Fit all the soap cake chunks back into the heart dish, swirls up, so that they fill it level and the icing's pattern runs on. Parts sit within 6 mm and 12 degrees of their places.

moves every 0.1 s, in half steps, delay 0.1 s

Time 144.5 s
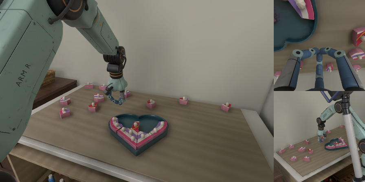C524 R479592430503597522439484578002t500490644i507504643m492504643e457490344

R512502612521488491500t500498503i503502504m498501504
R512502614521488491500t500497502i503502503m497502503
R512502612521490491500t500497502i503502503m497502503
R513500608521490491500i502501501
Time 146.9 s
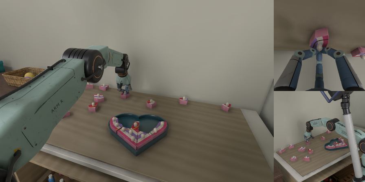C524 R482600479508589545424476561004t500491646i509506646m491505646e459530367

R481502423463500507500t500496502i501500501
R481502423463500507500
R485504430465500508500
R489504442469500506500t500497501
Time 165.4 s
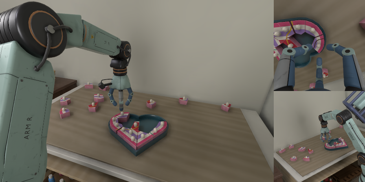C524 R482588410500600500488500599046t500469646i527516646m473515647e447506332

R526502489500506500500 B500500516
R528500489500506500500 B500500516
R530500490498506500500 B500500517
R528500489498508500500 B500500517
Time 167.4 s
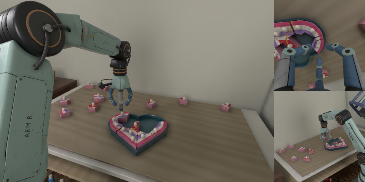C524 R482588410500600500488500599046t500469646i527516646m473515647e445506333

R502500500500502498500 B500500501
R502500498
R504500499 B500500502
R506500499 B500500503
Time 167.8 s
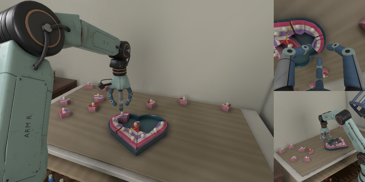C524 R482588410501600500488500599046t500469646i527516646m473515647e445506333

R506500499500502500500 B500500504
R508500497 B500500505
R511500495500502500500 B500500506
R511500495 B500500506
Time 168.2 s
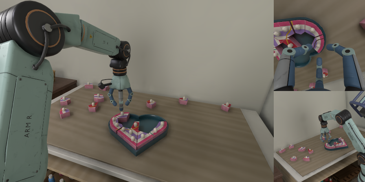C524 R482588410501600500488500599046t500469646i527516646m473515647e445506333

R510500497500504500500 B500500507
R511500495 B500500508
R513500496500504500500 B500500508
R515500496 B500500508
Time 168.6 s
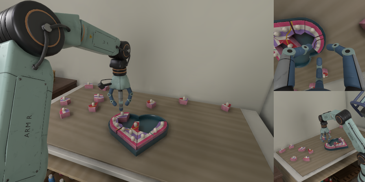C524 R482588410501600500488500599046t500469646i527516646m473515647e445506333

R515500496500502500500 B500500508
R515500494500504500500 B500500509
R515500494 B500500509
R513500496500504500500 B500500508
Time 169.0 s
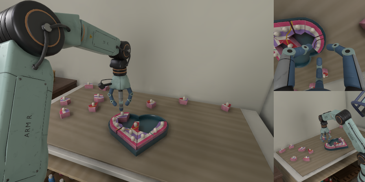C524 R482588410501600500488500599046t500469646i527516646m473515647e445506333

R513500496 B500500508
R515500496500502500500 B500500508
R513500496500504500500 B500500508
R511500495 B500500507
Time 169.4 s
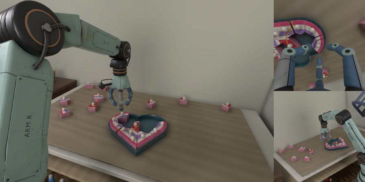C524 R482588410501600500488500599046t500469646i527516646m473515647e445506333

R511500495500502500500 B500500507
R511500495500502500500 B500500506
R508500497 B500500505
R506500499500502500500 B500500504
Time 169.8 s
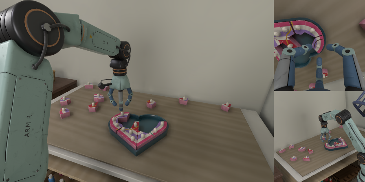C524 R482588410501600500488500599046t500469646i527516646m473515647e445506333

R506500499 B500500503
R504500499 B500500503
hold
hold
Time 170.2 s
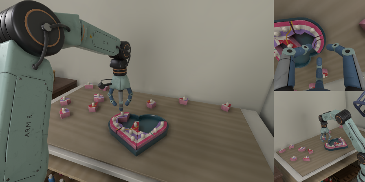C524 R482588410500600500487500599046t500469646i527516646m473515647e445506333

hold
R528500505505512495500t500511501i491495501m509495500
R561500512509524489500t500505498i494496498m508496497
R591500515516536484500t500503500i497498500m504498500
R606502519521544480500t500502499i498499499m502499499
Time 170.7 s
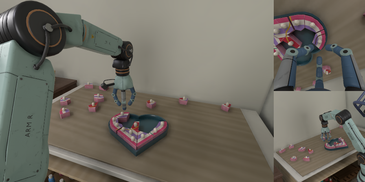C524 R488588411504600503496497600034t500475647i522513646m478512646e446506334

R612500520523548479500t500512497i488493496m512493496
R618500523525548477500t500503501i498499501m503498501
R618502523527546477500t500500501i499500500m501499500
R618502523527546479500t500507498i491495496m509495496
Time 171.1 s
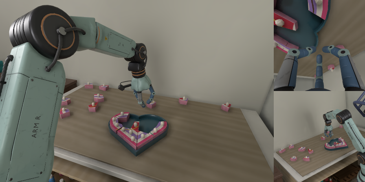C524 R513588416522596515529479593018t500482645i515509644m486508644e453508336

R620500523529548481500t500500501i501500501m498501501
R620500525532546484500i503501502
R616502523536542486500t500495502
R620502523540542489500
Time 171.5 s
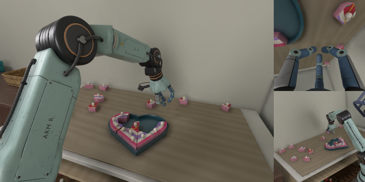C524 R543588423542587525556453568021t500481647i516509646m484509646e465514342

R620502523544538489500
R620502523548536490500
R618502523549536492500
R622502523553534493500
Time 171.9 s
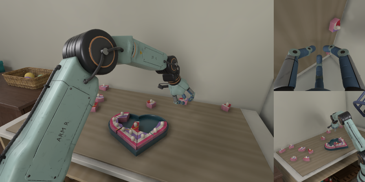C524 R566588428554576536567436537025t500479647i518510646m483510646e474519344

R622502523553532493500
R622502521553530495500
R622504523555526497500
R620504523557524497500
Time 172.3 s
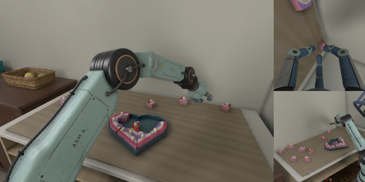C524 R596588434567556548569429487025t500479647i518510646m483510646e492534348

R618504523555522497500
R610508524553518499500
R589516517544512500500
R559518511531508498500
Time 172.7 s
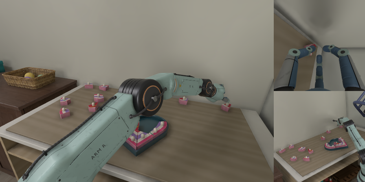C524 R618588439574539554565439454025t500479647i518510646m483510646e505552350

R533512506518504498500
R516508504510500499500
hold
hold
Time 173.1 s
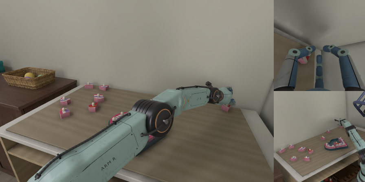C524 R627591441576531557564448443025t500479647i518510646m483510646e512566349

hold
R504510502502500500500
R507520505
R507524507502500500500
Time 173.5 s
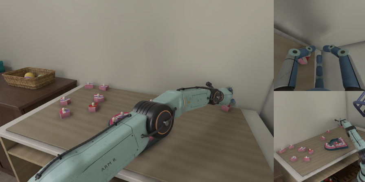C524 R627592441576530558564448443025t500479647i518510646m483510646e513567349

R505522505t500501500i499500500m501500500
R504522502t500505498i495497498m505497498
R502518502t500505500i496498500m504498500
R500512500t500504500
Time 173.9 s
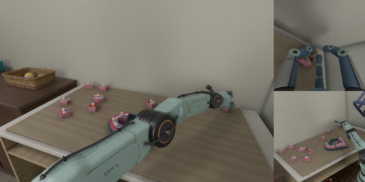C524 R628597442576530558564449443022t500481646i517509646m484509646e515575349

R498508498t500503501i498499501m502499501
Rt500504500i497498500m504498500
R498500500498500502500t500504500i496498500m504498500
R493498495493502507500t500502499i498499499m502499499
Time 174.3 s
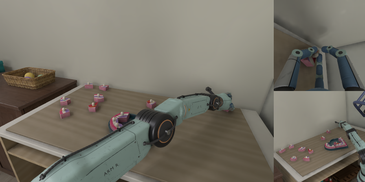C524 R628599442576530558564449443013t500486647i513507646m487508647e514574349

R483496488486502512500t500504498i495497497m505497497
R476492483480504516500t500505498i494496497m507496497
R476492481480504518500t500503499i497498499m504497498
R487494488486502512500t500496501i504502501m496501501
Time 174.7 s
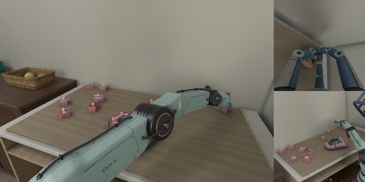C524 R625598439574541553567448446003t500490645i508504644m492505645e512568350

R496494498t500485502i513508502m486507502
Rt500479501i518511502m481511502
R500496500t500494500i506504501m494504501
R500486500t500502500
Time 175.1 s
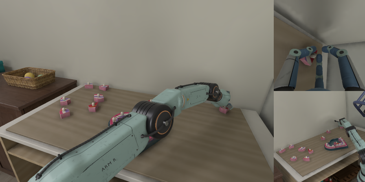C524 R623597438572548550569449449032t500475647i520512646m480512646e512567350

R502476500t500507500i495497500m505497500
R504478502505498493500t500512500i490494500m510494500
R507488505510496485500t500502499i498499499m503498499
R504492502508498487500t500506498i493496497m508496497
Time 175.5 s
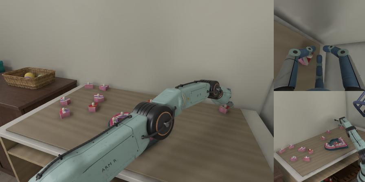C524 R624593438574544552568447448016t500485647i514508647m486508647e511564349

R502498500503500492500t500501500i499500500m501500500
Rt500505499i496497499m504498499
Rt500506498i493496497m507496497
Rt500502501i498499501m502499501
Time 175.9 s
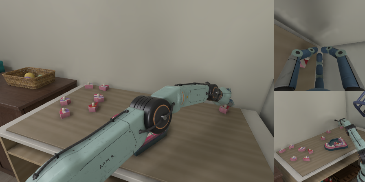C524 R624592439575539553565445447010t500487646i512507645m489507646e511562350

Rt500499500i500500501m500499500
Rt500499502i501501503m498501503
Rt500501499i499499499m501499499
Rt500499501i501500501m499501501
R502504500t500500501i500500501
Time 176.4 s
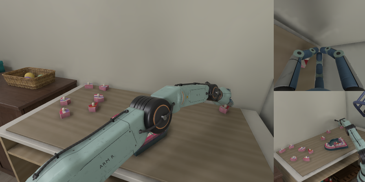C524 R624592439575539553565445447004t500490646i509505646m492505645e511562350

R504510500500498498500i501501501m499501501
R504520502500498502500
R504526502498500504500
R504526502
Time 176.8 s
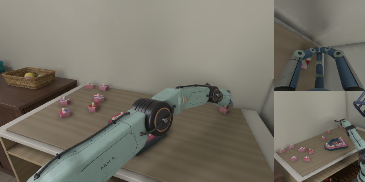C524 R625596439575540553566446448006t500489647i510506647m491506646e512566350

R500520500498500502500
R489510491495502505500
R476502481489502511500
R463498471477504519500
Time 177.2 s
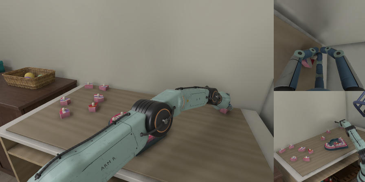C524 R623599437573545551568446450006t500489647i510506647m491506646e510562350

R455498460468506528500
R447498455466508532500
R443498453466508532500
R442498450468506530500
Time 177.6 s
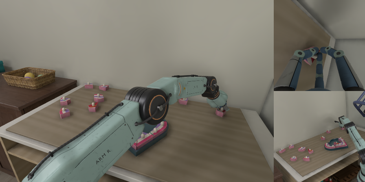C524 R614599429565567536575449458006t500490647i510506647m491506647e507555349

R442498450472504531500
R444498451476504533500
R446500449479502536500t500499500
R446502447487500541500
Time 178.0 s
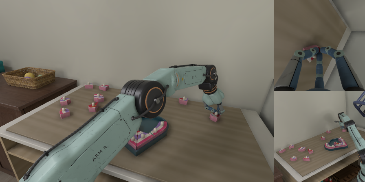C524 R601599418549585520585460465005t500490647i510506647m491506647e505549348

R446502447493498543500t500498500
R448502449495498542500
R452502452493498539500
R460502463490500529500
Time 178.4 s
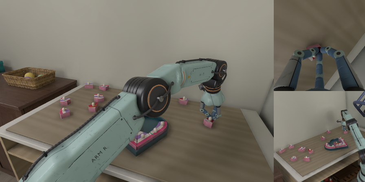C524 R588600405519597514594487468006t500489646i510506647m491506647e507545343

R471500474490500519500t500493500i505503500m494503500
R485486488493500511500t500488500i508505500m492504500
R494472499t500501500i499499500m501499500
R478468515502496502500t500506499i494497498m506497498
